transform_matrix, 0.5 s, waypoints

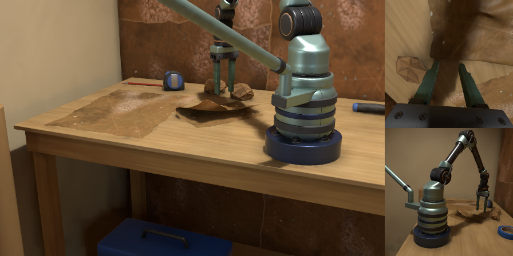R 410 -120 872, -1 0 -100, 9 100 0, 41. Camera -701 888 1259, 74 -59 -32, -62 -78 -1
matrix: -0.996 0.088 -0.008 0.410 0.088 0.996 0.002 -0.120 0.008 0.002 -1.000 0.872; gripper: 0.041

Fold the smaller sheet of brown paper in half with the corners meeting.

matrix: -0.858 0.514 0.002 0.398 0.514 0.858 0.003 -0.123 0.000 0.003 -1.000 0.878; gripper: 0.058
